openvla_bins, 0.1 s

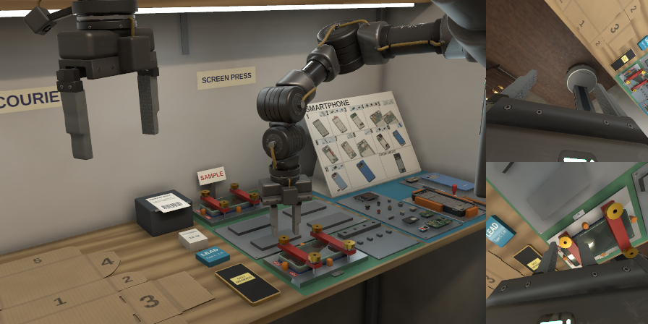R 95 153 1097, 3 96 29, 98 -9 18, 37. L -147 -32 575, 3 96 29, 44 -27 85, 110. Base. Camera 1391, -3 -96 -29

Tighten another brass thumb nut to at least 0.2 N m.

134 126 132 126 87 116 87 128 128 128 128 128 128 255 128 128 128
